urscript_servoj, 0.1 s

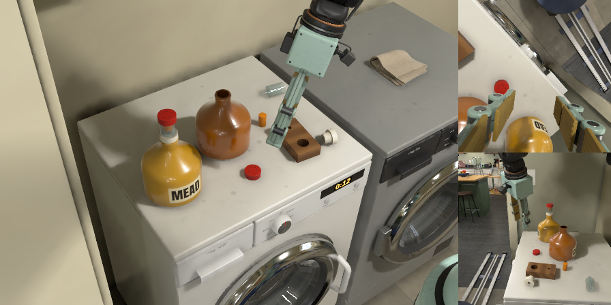R joints 6 22 131 38 35 -79, 563 64 203, 0 36 -93, -64 72 27, 66. Torso joints 154. Camera -151 669 1020, 60 -40 -69, -55 -83 0
servoj([0.1054, 0.3807, 2.2925, 0.6619, 0.6148, -1.3766])
rq_move(160)
set_torso([0.154])

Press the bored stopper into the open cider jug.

servoj([0.2242, 0.4328, 2.2919, 0.7477, 0.6245, -1.6896])
